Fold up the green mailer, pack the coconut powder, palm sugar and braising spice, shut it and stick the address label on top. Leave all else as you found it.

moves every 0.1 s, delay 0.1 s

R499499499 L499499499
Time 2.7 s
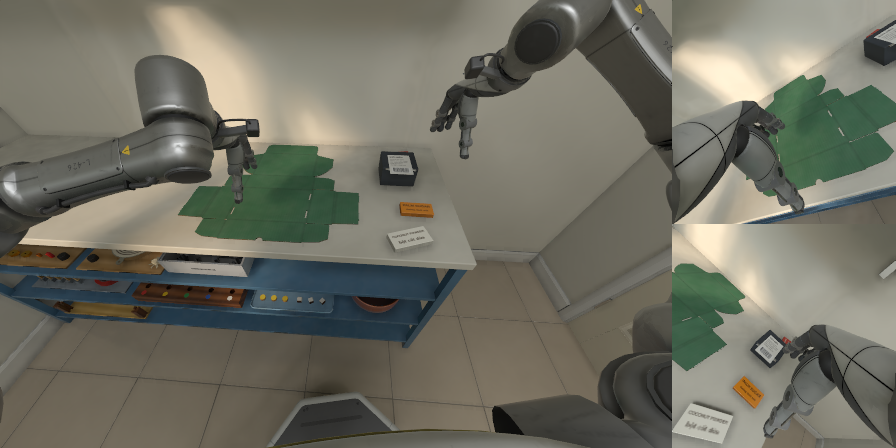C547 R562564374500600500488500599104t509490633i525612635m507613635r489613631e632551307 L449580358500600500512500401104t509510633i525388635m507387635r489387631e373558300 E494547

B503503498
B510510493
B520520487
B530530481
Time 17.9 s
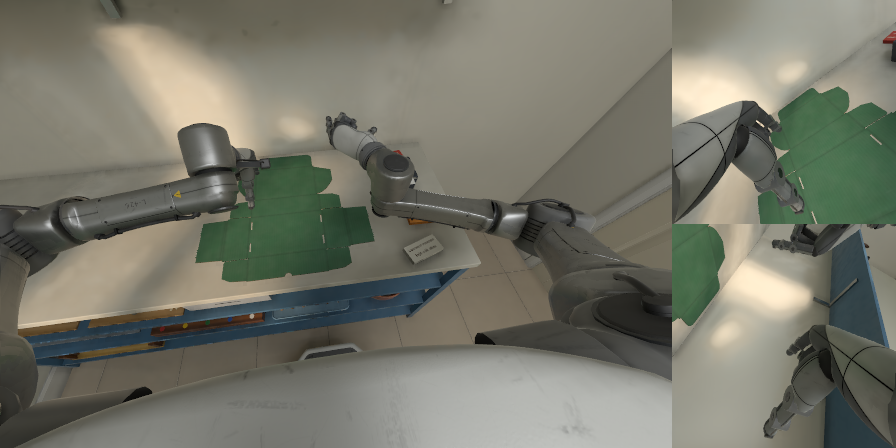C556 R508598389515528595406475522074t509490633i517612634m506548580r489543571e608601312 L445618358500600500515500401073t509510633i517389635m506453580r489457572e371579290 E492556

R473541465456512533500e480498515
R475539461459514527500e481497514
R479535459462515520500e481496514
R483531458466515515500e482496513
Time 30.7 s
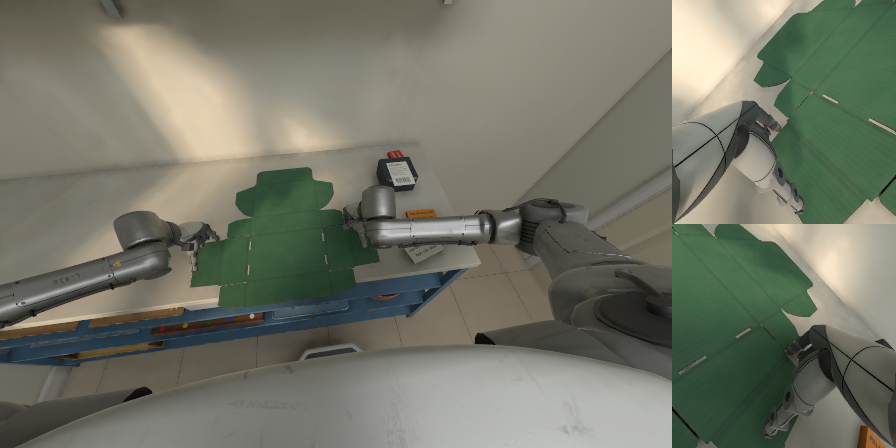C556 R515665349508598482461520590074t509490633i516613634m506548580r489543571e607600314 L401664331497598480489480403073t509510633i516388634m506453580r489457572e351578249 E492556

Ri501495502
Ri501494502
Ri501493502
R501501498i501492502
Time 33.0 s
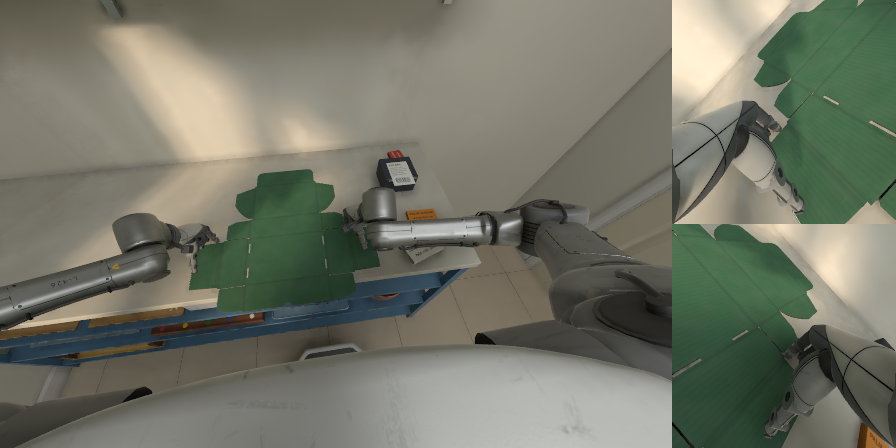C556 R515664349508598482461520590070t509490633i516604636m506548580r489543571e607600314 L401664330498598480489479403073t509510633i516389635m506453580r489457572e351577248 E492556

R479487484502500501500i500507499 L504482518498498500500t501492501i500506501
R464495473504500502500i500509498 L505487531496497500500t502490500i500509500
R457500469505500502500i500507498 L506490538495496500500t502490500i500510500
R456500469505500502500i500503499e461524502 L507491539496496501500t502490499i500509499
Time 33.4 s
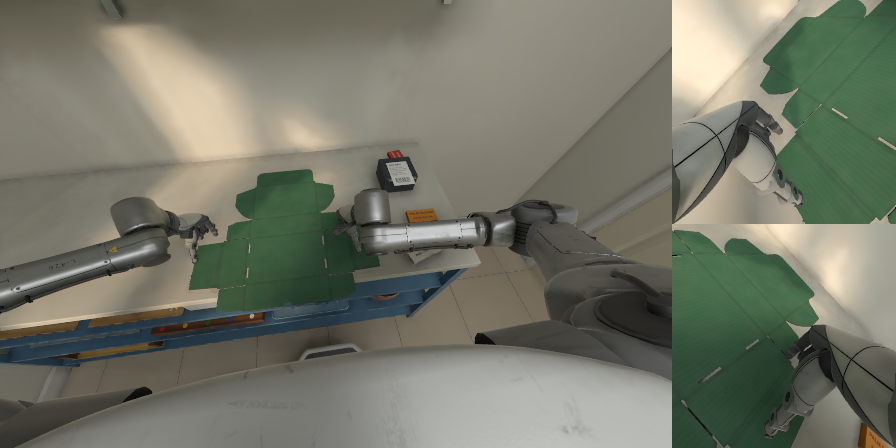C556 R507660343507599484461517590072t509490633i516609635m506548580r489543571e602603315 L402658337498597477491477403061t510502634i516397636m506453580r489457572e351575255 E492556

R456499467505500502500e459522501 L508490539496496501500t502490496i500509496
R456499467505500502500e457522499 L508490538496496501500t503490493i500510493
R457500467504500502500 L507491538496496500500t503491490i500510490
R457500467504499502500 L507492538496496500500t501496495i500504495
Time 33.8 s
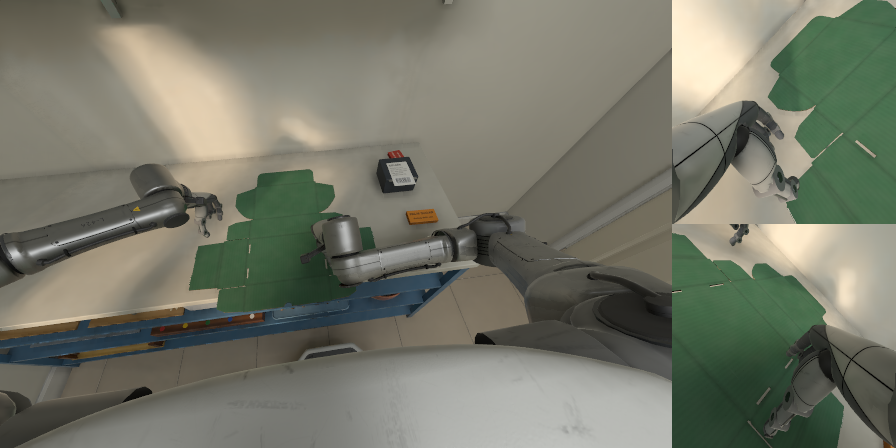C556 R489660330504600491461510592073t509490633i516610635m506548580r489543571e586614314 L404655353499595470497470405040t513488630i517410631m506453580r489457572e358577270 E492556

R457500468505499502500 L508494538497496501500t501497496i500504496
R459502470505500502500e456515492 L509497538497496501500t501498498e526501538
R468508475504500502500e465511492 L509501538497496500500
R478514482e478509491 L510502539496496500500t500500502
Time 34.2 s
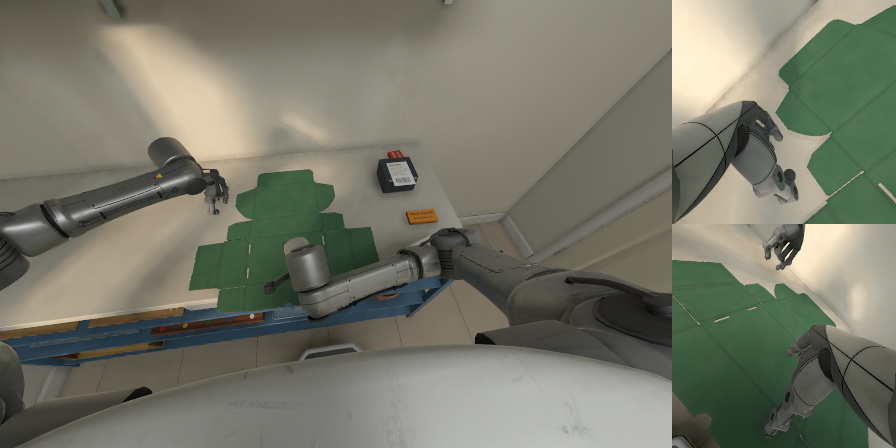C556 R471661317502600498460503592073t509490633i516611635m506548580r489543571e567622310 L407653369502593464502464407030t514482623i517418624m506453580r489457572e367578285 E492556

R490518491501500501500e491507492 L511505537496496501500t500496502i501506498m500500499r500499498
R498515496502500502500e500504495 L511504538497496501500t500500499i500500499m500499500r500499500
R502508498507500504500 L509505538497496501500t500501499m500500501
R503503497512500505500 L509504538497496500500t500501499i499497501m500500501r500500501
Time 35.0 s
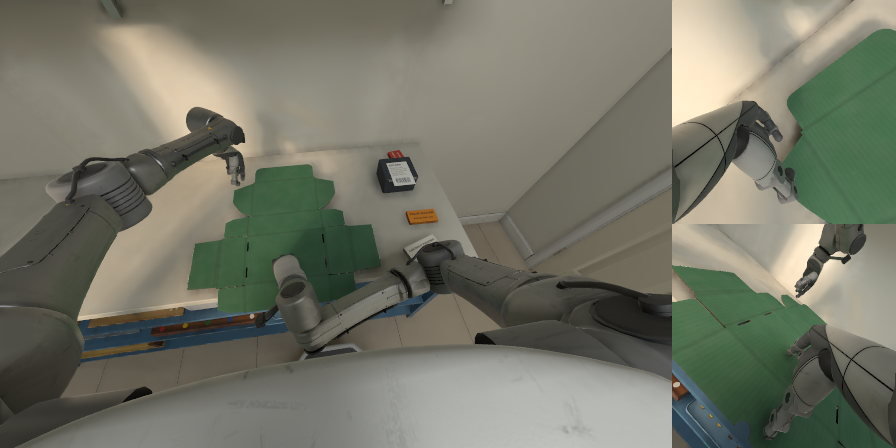C556 R464666312492598518461480590075t509488633i516611635m506548580r489543571e563627304 L414657400508588453512453413029t515481622i516418624m506453580r489456572e405578315 E492556

R503506496510500504500 L499509498501500501500
Rt500503501 L499510497
L500510498
R501504502502500501500 L501509498
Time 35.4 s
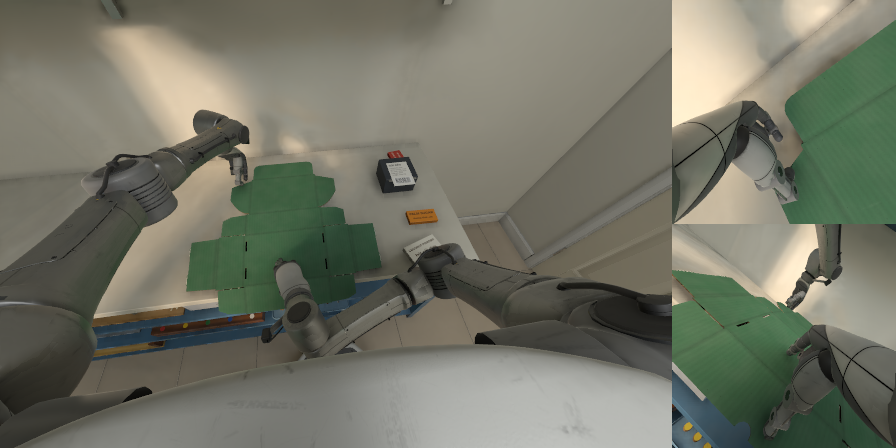C556 R465667311487594530462467587075t509488632i516612634m506548580r489543571e564628303 L415661402507588453513453413029t515481622i516418624m506453580r489456572e412580318 E492556

Ri499500500 L501505498
Rt501504501i500499500
Rt501505502
R502504501 Lt500499501
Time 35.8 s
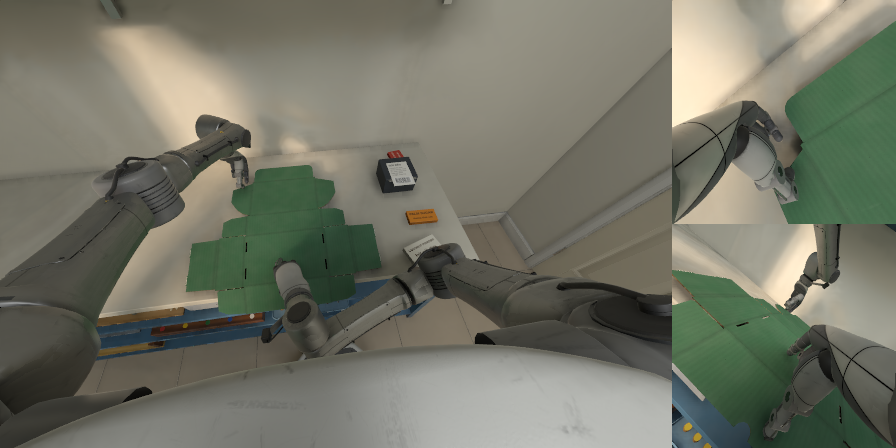C556 R465667311487594530462467586076t508488632i516612634m506548580r489543571e564628303 L414664402507588453513453413029t515481622i516418624m506453580r489456572e414581318 E492556

Rt501506502i500501500
hold
Rt501506502
L500499497
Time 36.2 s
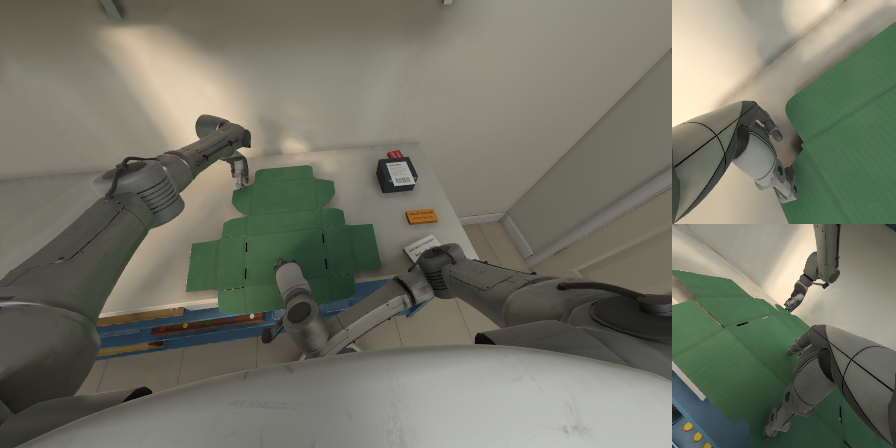C556 R465667311487594530462467586075t509489633i516613634m506548580r489543571e564628303 L414663402507588454513453413028t515480623i516418624m506453580r489456572e414581318 E492556

Rt501506502
hold
Lt500500499
Rt501507502
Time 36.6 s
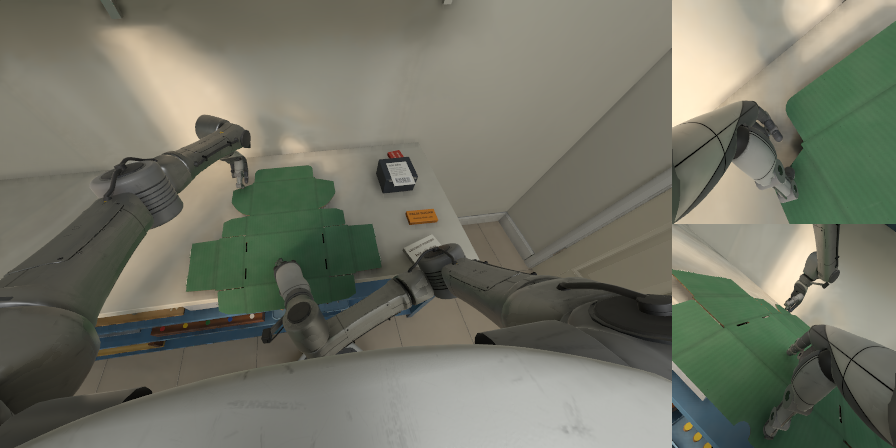C556 R465667311487594530462467586075t509489633i516612634m506548580r489543571e564628303 L414664402507588454513453413028t515480623i516418624m506453580r489456572e413581318 E492556

L501499494
L503499487
L503499480t500501500
Rt501507502 L504499478
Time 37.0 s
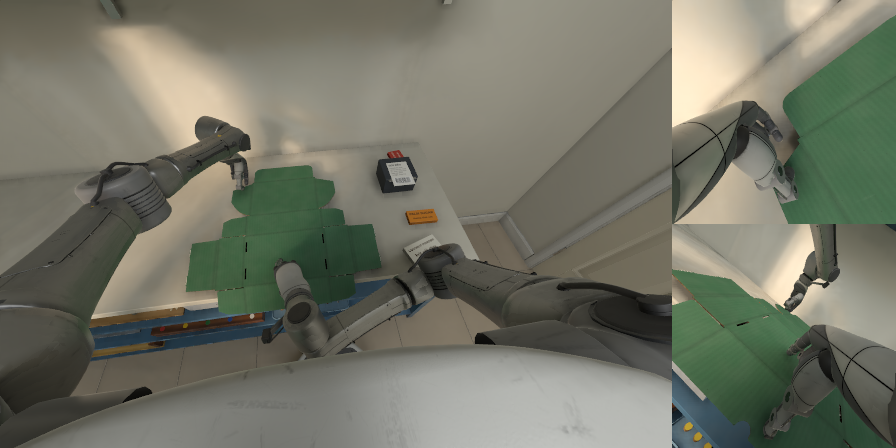C556 R465667311487594530462467587075t509489633i516612634m506548580r489543571e564628303 L415664398507588454513453413028t515480622i516418624m506453580r489456572e408582315 E492556

L505499478
L505499479e478500488
Rt501508502 L504499480
L504500479499501499500
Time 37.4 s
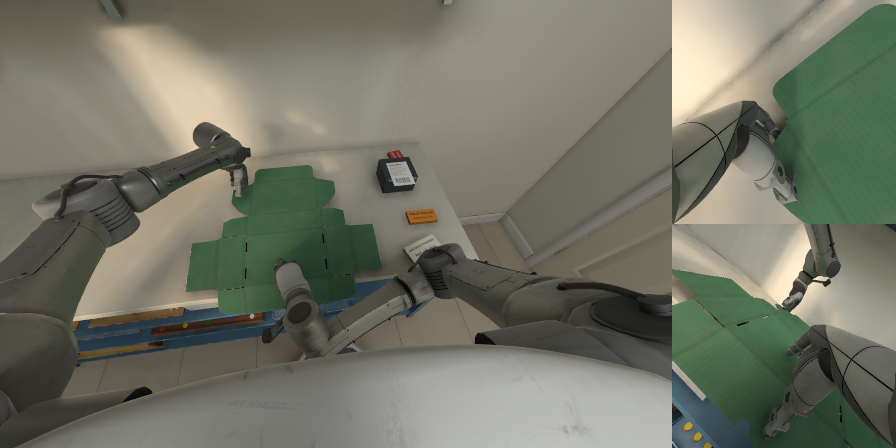C556 R465667311487594530462467586075t509489633i516612634m506548580r489543571e564628303 L417663390507589454513454412029t515481622i516418624m506453580r489456572e395583308 E492556

R501503499 L504500483
R501503494
R501502494499501500500 L502500497500500500500
R501501498493501498500
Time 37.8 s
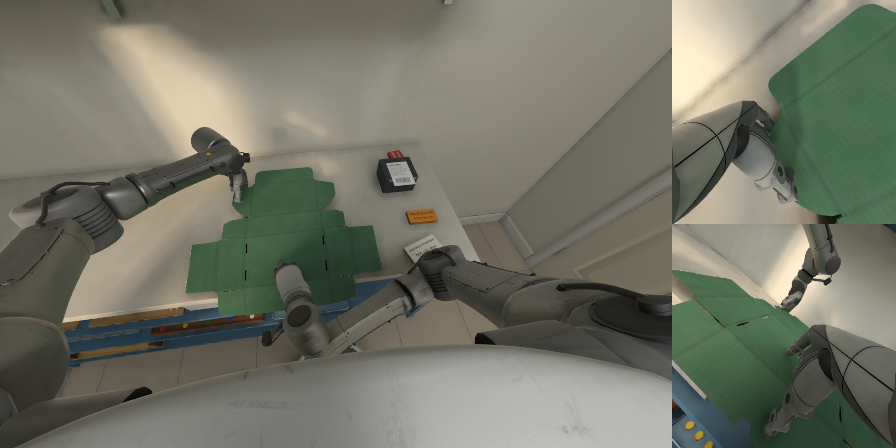C556 R465667309487594530462467586073t509490633i516612634m506548580r489543571e564629302 L418663385507588454512453413029t515481622i516417624m506453580r489456572e389584304 E492556

R500501502489501495500 Li500502499
R499500504486500494500e496495508
R499500505485500494500e495493510 L501499499i500503500
R499500505485500494500
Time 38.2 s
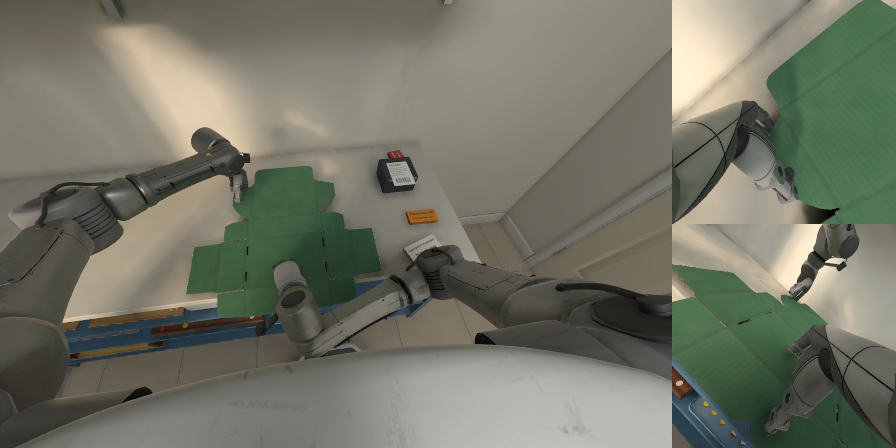C556 R465667309494599514461485591072t509492633i516612634m506548580r489543571e563628302 L418663385507588454513453413030t515481622i516417623m506453581r489456572e389584304 E492556

R500497503488500495500t501504501 Lm501500499
R501491501
R501487500498500499500t500499500 Li501503499
R501484499t499495499
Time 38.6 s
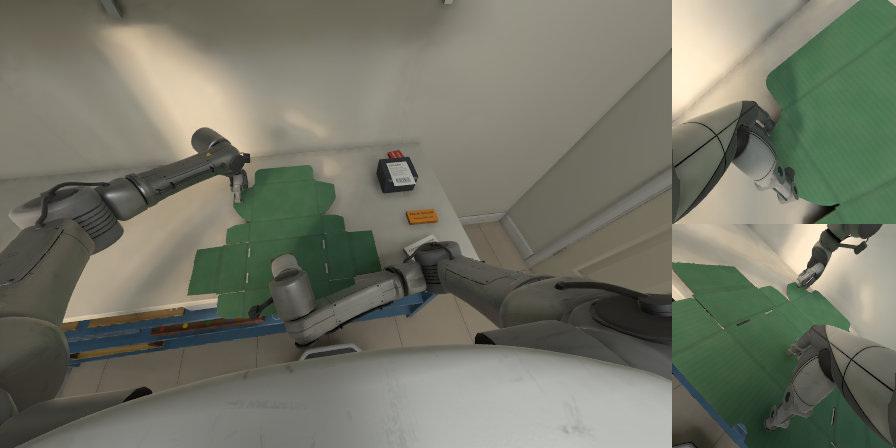C556 R465665309500600500461499592068t510496634i516612634m506548580r489543571e561627304 L418664385507588454513453413028t515481622i516419624m507453580r489456572e389584304 E492556

R500486500502497498500 Lm499500501
R498488501506492494500
R496491502510489491500t500499500e485485519 Li499500500
R495494503511488490500t500499500 Lt500499500
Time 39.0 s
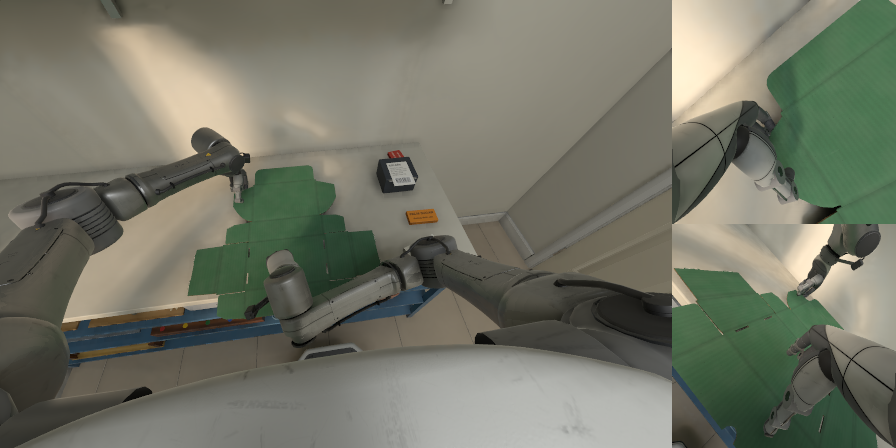C556 R464660310505600506454497589073t509491633i516612634m506548580r489543571e558625307 L418664385507588454513453413028t515481622i517420623m506453580r489456572e389584304 E492556

R495496503511488490500 Li499499500
R496498502511488491500 Li500499501
R497499502511488491500
R497499502511488491500
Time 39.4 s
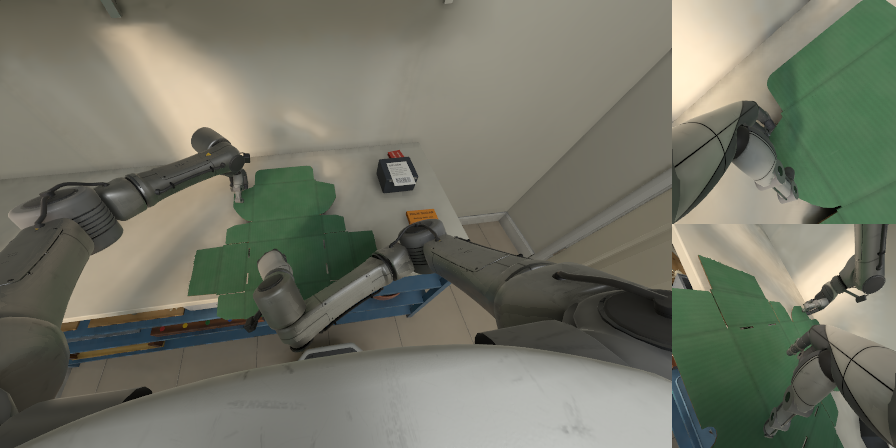C556 R462659312516596524439491579074t509490633i516612634m506548580r489543571e552619314 L418663385507588454512453413028t515480622i517419624m506453581r489456572e389584304 E492556

R496500502511488491500
R496501502511488491500e487484513
R497501501511488491500
R497501502511487491500 Li499500499
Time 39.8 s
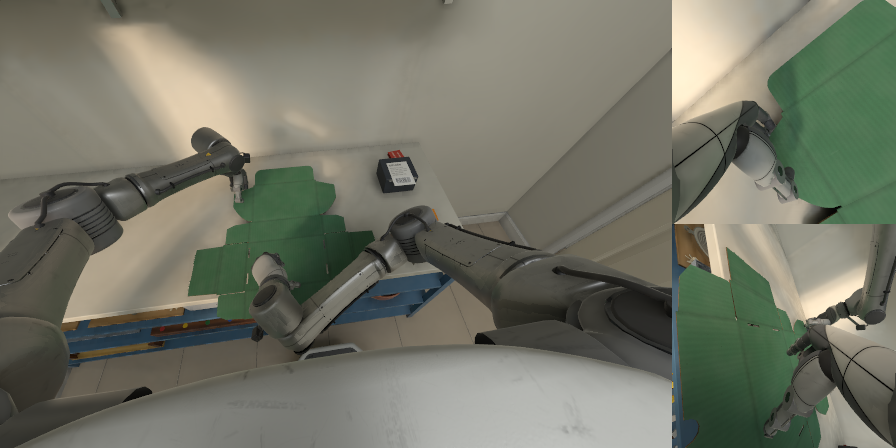C556 R461659314522588543425488565074t509490633i516612634m506548580r489543571e546614318 L418663385507588454512453413028t515480622i517419624m506453581r489456572e389584304 E492556

R497502502511487491500
R497502502511488491500
R497502502511488491500
R497503502511488491500
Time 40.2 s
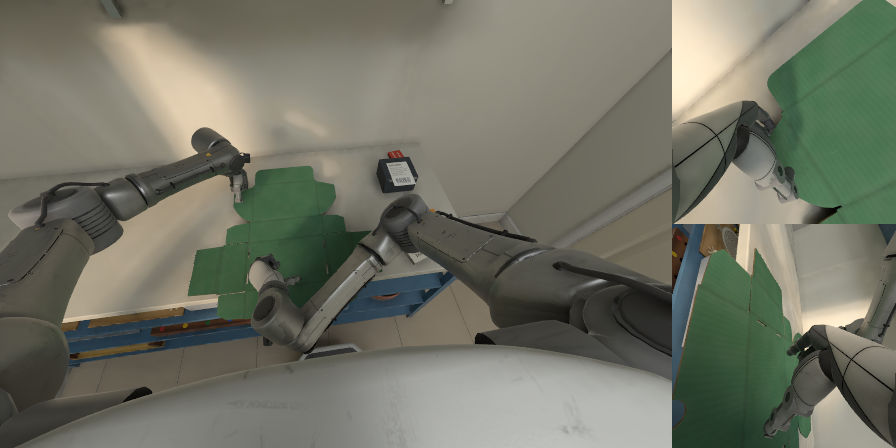C556 R459659316524576560413489548074t509490633i516612634m506548580r489543571e541608322 L418664385507588454512453413028t515480622i516418623m506453581r489456572e389584304 E492556

R497503502511488491500e487485508
R498503502511488491500
R498505502511488491500e492491505
R498508503510488491500e499500500
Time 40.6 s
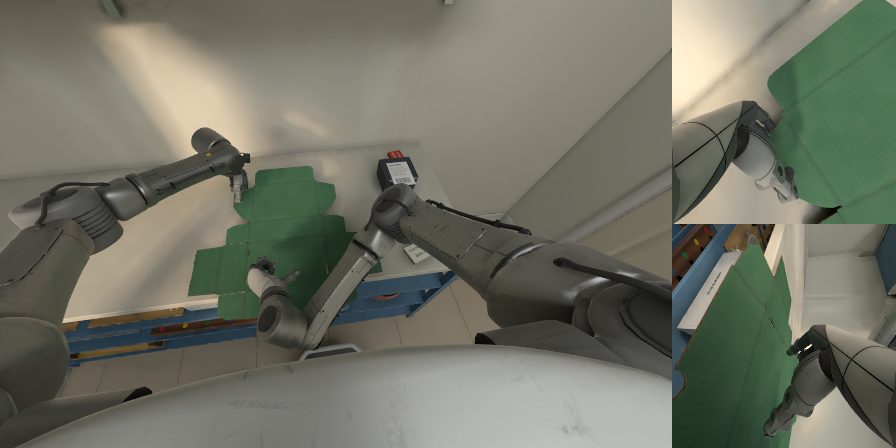C556 R458661318521562576405495531074t509490633i516612634m506548580r489543571e536603324 L418664385507588454512453413028t515480622i516418623m506453581r489456572e389584304 E492556

R499513502508491493500e505510494
R501521501e511519488
R501525499e510521486 Li500500501
R501522499
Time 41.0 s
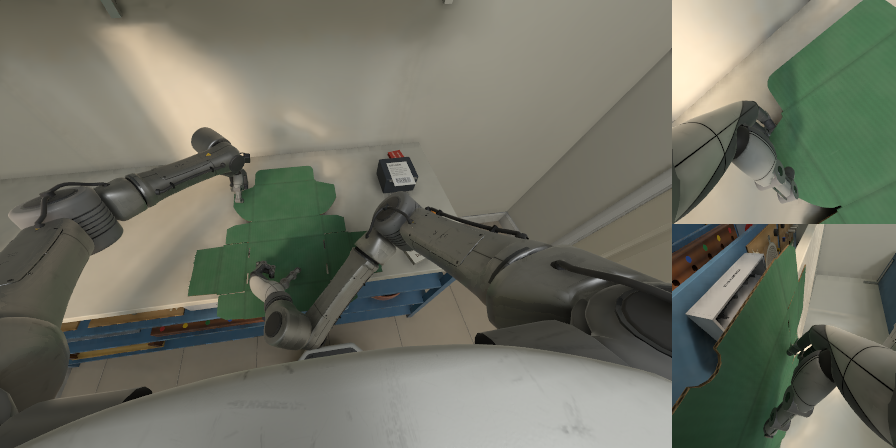C556 R457667319518553583402500521074t509490633i516612634m506548580r489543571e537607322 L418664385507588454512453413028t515480622i516418623m506453581r489456572e389584304 E492556

R501516499
R502512500
Li500501499
Ri506501501
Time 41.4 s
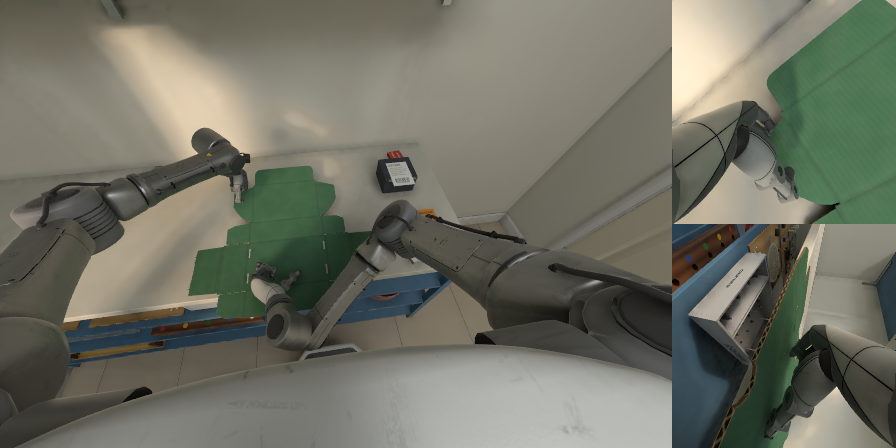C556 R456670320517551584402499520075t509489633i511612634m506547580r489543571e537610320 L417664385507588454513453412029t515480622i516417624m506453581r489456572e389584305 E492556

Ri507501501 Li500501499
Rt500502501i508501501
Ri509501501 Li500501500
Rt500503501i510501501 L500499502
Ri511501501
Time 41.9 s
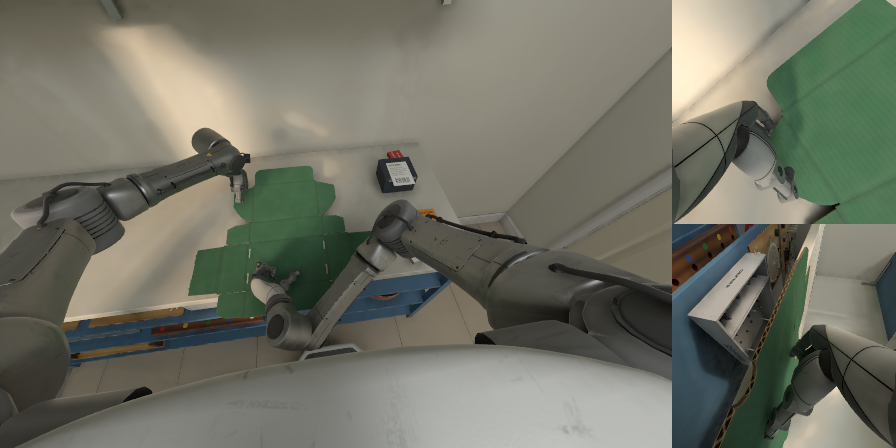C556 R456669320517551584402499520075t509489633i511612634m506547580r489543571e537610320 L417664385507588454513453413028t515480622i516418623m506453581r489456572e389584305 E492556

Li500501500
Ri512501501
R502512500i513501501
Rt501504501i514501501 L500497499
Ri515501501 L502487495505500501500
Ri516502501 L505475491509500501500
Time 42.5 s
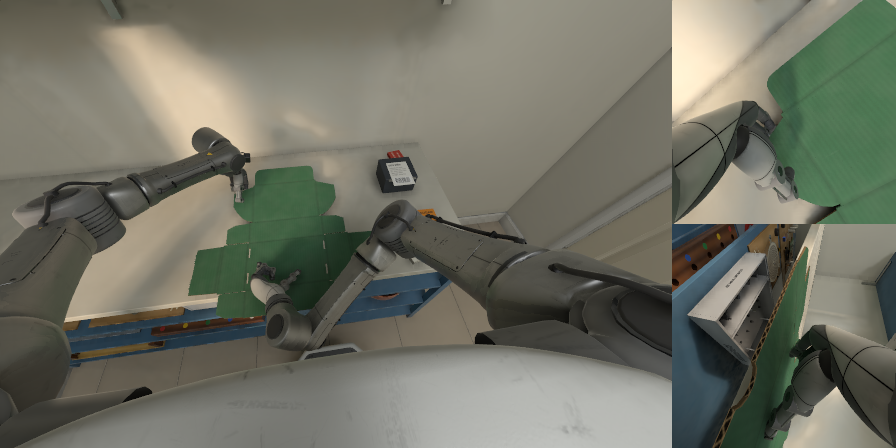C556 R456669320517551584402499520075t509488632i511611634m506547580r489543571e537610320 L417663386507588454513453413028t515480622i516418624m506453581r489456572e389584305 E492556

R503512500 L504466488i500501499
Rt501506502i517502501 L503462488502500500500
Ri518501501 L502462487
Rt501506502i519501501 L503462485i500503499e483478493
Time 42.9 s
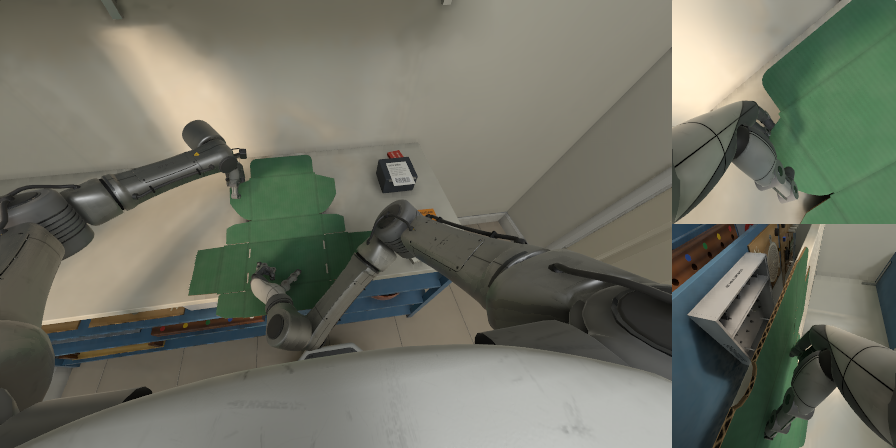C556 R456669320517551584402499521075t509488632i511612634m506547580r489543571e537610320 L419651382505592462513461409029t515480622i516417623m506453581r489456572e380579300 E492556

Ri520501501 L503464481
Ri521500501 L503465477
Rt501506502 L503468474
Ri522500502 L504470472
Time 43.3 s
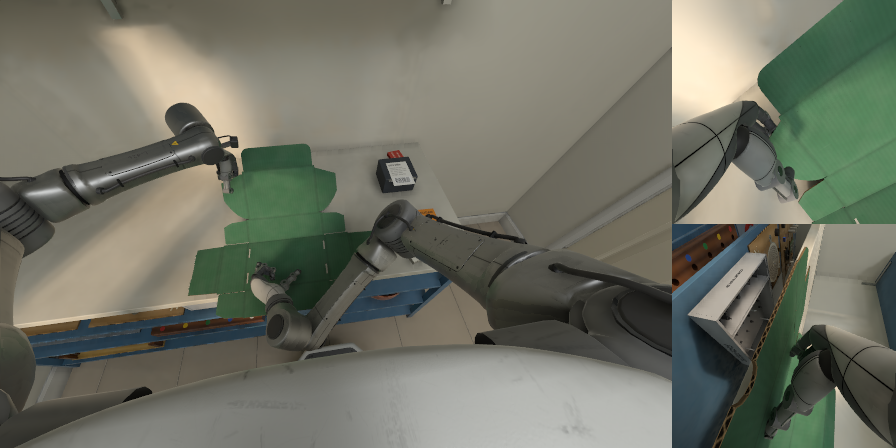C556 R456669320517551584402499520075t509489633i511612633m506547580r489543571e537610320 L420637374505592462514462409028t515480622i516418623m506453581r489456572e372571295 E492556

L504474470497501499500i500503500
Ri522499502 L504475469494500499500
L505478467493500499500
L505481466492500499500
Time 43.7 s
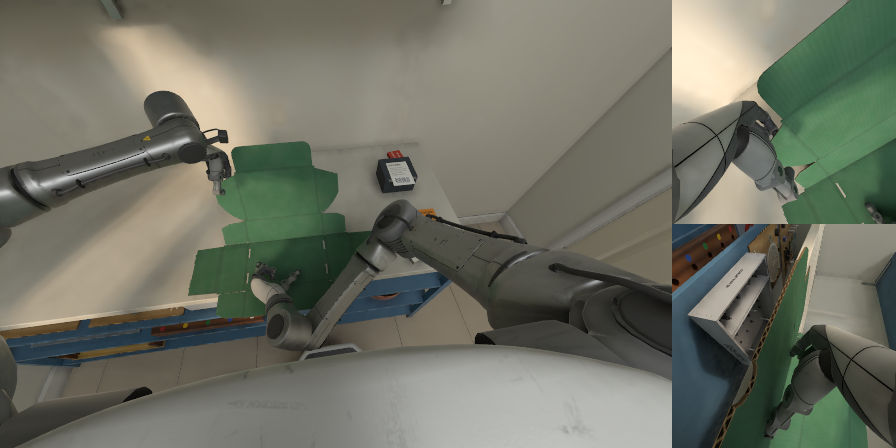C556 R456669320517551584402499520075t509489633i511612633m506547580r489543571e537610320 L422625362506591459513459410028t515480622i516418624m506453581r489456572e365566290 E492556

Rt501507502 L505486464492500499500
L505491463492500499500
Ri522499502 L505497461492500499500e491493488
L505500462492500499500e491493488
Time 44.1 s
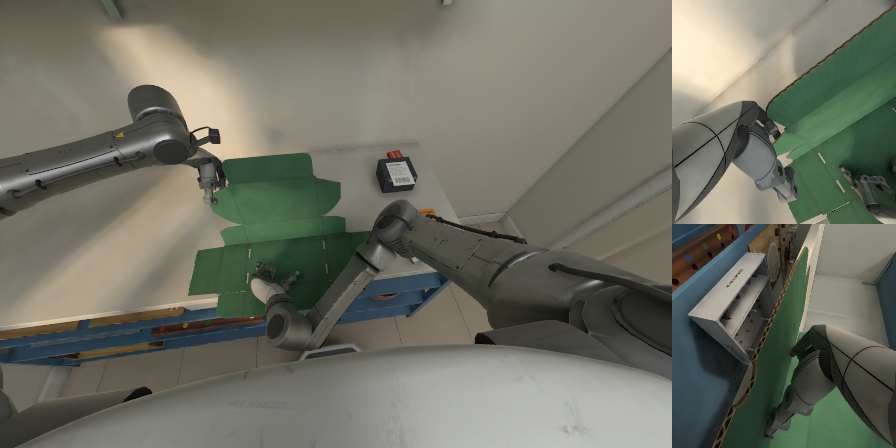C556 R456669320517551584402499521075t509489633i511612633m506547580r489543571e537610320 L424619347507587451513451414028t515480622i517419623m506453581r489456572e361561285 E492556

L505503462492500499500
L506506462492501499500
Rt501508502 L506508462493501498500
L505509463493500498500i500499500
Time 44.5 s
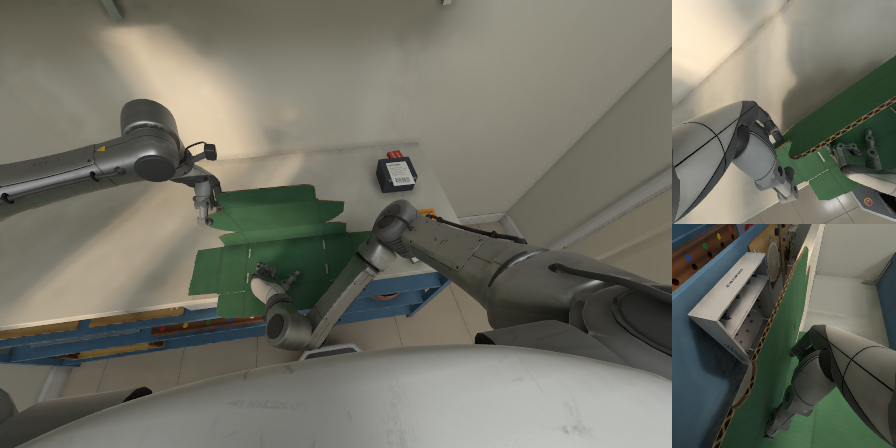C556 R456669320517551584402499521075t509489633i511612634m506547580r489543571e537610320 L426620330508581443512442419027t515480622i517420623m506453581r489456572e358559279 E492556

L505512465492500499500
L505516466492500499500
Rt501509503 L505520467492500499500
L504522469493500499500
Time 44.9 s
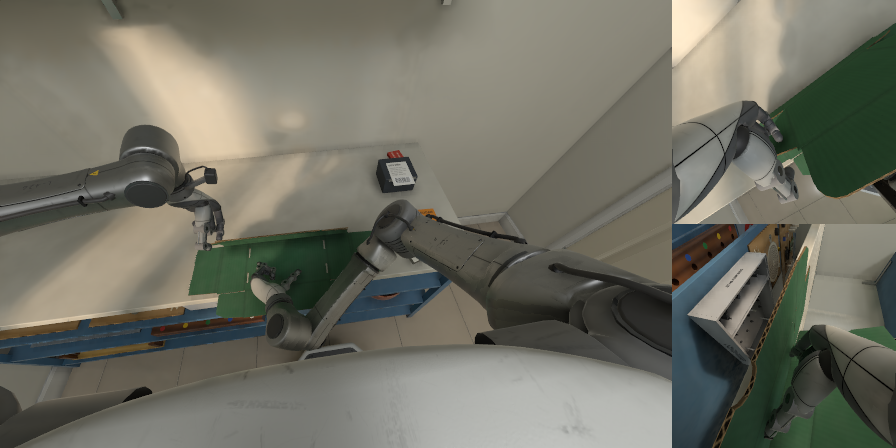C556 R456669320517551584402499521075t509489633i511612634m506547580r489543571e537610320 L428624315509575435510434425028t515480622i517419623m506453581r489456572e355561274 E492556

L504525471
Ri521499502 L504526473498500500500
Rt501509503 L503517483
L501506494
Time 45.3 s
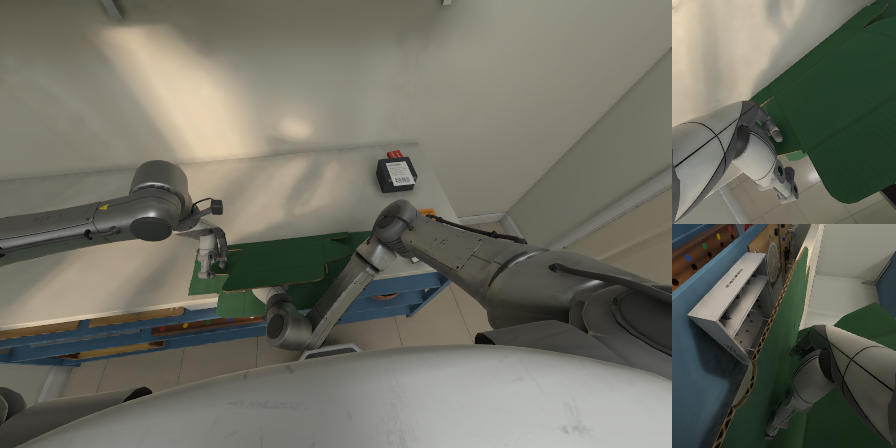C556 R456669320517551584402499521074t509489633i511612634m506547580r489543571e537610320 L430634303510571430510430430028t515480622i517419623m506453581r489456572e354567270 E492556

hold
Ri521498502
Li499499500
Ri521497502 L500498503
L498485516501500500500i499499501
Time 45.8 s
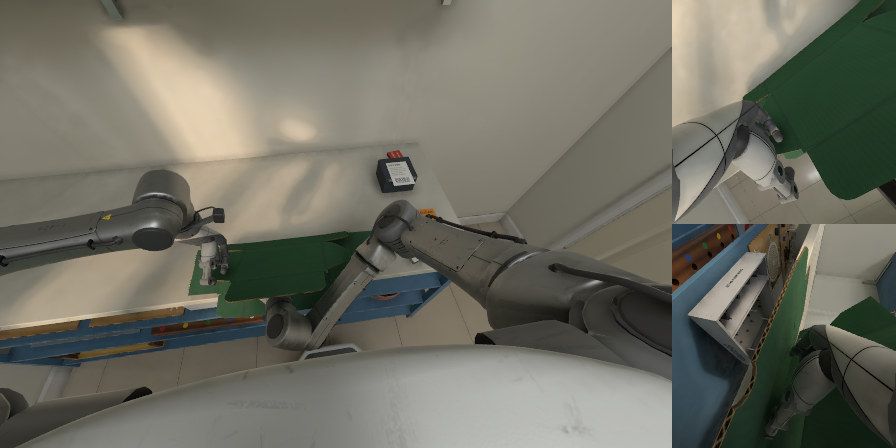C556 R456669320517551584402499521075t509489633i511612633m506547580r489543571e537610320 L430636301510571430510429430028t515480622i517419623m506453581r489456572e354568269 E492556

L496471531503500500500
Rt501510503 L495467541505500501500
L495471545507500501500
Ri521496502 L494478548509500501500
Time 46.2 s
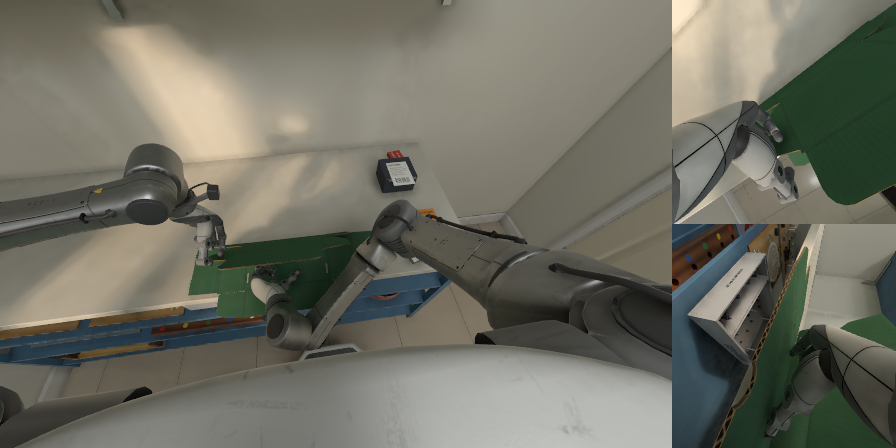C556 R456669320517551584402499521075t509489633i511613633m506547580r489543571e537610321 L429627312510574433510432427028t515480622i516418624m506453581r489456572e355563273 E492556

Ri521495503 L493484550510500501500
Ri521493503 L493489551510500502500
Ri520492504 L494493553510500502500e511499519
Ri520490504 L494499553509500501500i500500499
